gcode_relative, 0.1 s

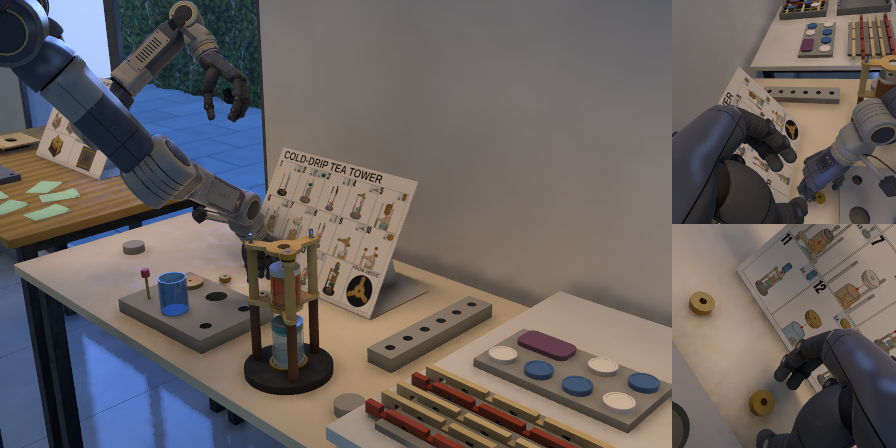R 498 51 55, 0 0 -100, 60 80 0, 46, tips 15 16 124, 23 77 125, 6 77 125, -10 40 66, -21 39 60. L 463 159 396, -24 -35 -91, -82 58 0, 32, tips 15 -24 124, 24 -70 125, 6 -70 125, -10 -40 66, -21 -39 60. Base. Camera 130 -1524 772, 31 89 -35, 94 -33 -2

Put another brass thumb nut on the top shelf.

T1 G91 G1 X1.6 Y2.6 Z-7.7 A0.0 B0.0 C0.0 S45.5
T2 G91 G1 X0.0 Y0.0 Z0.0 A0.0 B0.0 C0.0 S31.9
